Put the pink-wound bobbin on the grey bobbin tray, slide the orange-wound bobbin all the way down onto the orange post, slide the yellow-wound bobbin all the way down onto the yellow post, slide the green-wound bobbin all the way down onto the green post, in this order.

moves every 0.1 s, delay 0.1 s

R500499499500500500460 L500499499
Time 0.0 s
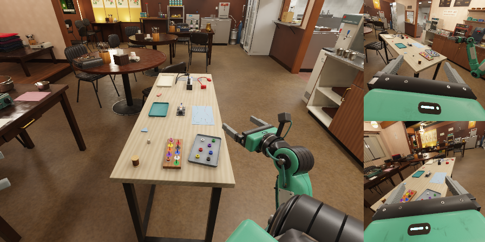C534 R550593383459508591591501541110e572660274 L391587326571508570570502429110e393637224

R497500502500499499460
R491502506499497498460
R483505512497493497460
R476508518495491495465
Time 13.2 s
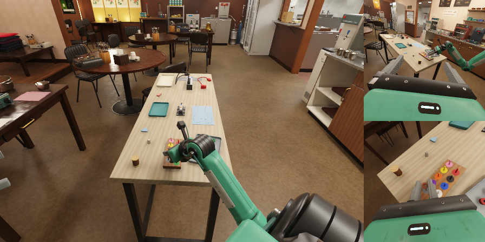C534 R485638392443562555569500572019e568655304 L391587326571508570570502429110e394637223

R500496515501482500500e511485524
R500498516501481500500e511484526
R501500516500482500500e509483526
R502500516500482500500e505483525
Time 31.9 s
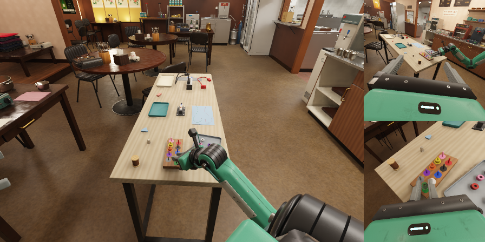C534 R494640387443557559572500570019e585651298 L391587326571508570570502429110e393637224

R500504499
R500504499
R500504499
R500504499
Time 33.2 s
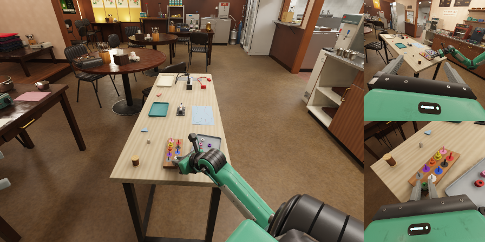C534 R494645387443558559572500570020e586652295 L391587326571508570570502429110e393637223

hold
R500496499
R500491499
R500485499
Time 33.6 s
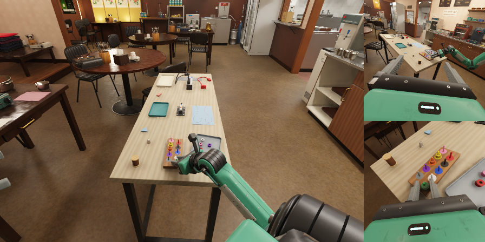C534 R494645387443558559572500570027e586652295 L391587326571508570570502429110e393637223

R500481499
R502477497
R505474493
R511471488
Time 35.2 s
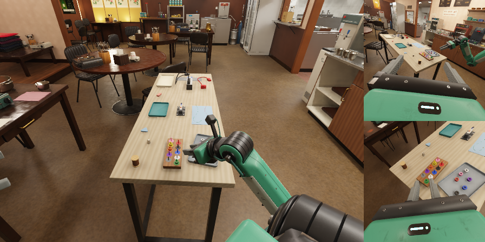C534 R506618374443558559572500569027e595646299 L391587326571508570570502429110e393637223

hold
hold
hold
hold
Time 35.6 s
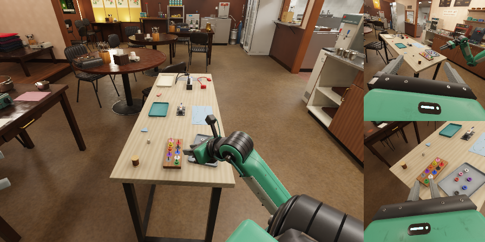C534 R506618374443558559572500569027e595646299 L391587326571508570570502429110e393637223

done
